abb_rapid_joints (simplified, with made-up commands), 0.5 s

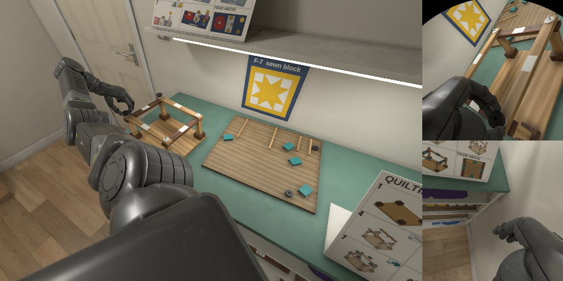R joints 119 101 -112 137 -105 83 -133, 277 -375 204, -25 4 -97, 95 -16 -26, 96, tips 15 -12 123, 21 106 124, 4 106 125, -13 107 122, -28 104 102. L joints -49 62 110 34 74 -108 -94, -20 784 172, 7 -2 -100, -98 18 -7, 20, tips 15 -30 124, 24 -65 125, 6 -65 125, -10 -41 57, -22 -41 51. Torso joints 364. Base. Head 62 46. Camera 27 73 618, 33 61 -72, 88 -47 0
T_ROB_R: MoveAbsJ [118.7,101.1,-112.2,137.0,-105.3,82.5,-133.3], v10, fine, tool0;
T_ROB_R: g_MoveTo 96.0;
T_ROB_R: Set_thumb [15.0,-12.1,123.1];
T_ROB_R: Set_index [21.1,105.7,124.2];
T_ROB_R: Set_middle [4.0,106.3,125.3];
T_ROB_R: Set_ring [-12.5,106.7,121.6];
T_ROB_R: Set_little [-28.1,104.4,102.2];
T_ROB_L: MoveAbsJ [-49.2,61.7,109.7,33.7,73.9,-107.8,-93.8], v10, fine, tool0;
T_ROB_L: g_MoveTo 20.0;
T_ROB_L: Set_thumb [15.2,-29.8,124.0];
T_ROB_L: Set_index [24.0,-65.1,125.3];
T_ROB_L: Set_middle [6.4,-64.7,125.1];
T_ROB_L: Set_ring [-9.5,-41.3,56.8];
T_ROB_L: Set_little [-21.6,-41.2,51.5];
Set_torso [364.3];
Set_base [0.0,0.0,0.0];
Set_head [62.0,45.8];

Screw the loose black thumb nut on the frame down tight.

T_ROB_R: MoveAbsJ [118.7,101.1,-112.2,137.0,-105.3,82.5,-133.4], v10, fine, tool0;
T_ROB_L: MoveAbsJ [-45.6,56.7,108.4,44.8,72.7,-105.1,-82.2], v100, fine, tool0;
T_ROB_L: g_MoveTo 20.2;
T_ROB_L: Set_thumb [15.1,-28.6,124.1];
T_ROB_L: Set_index [24.0,-66.1,125.3];
T_ROB_L: Set_middle [6.4,-65.8,125.1];
T_ROB_L: Set_ring [-10.3,-41.1,56.0];
T_ROB_L: Set_little [-21.6,-42.1,50.6];
Set_base [0.0,0.1,0.0];
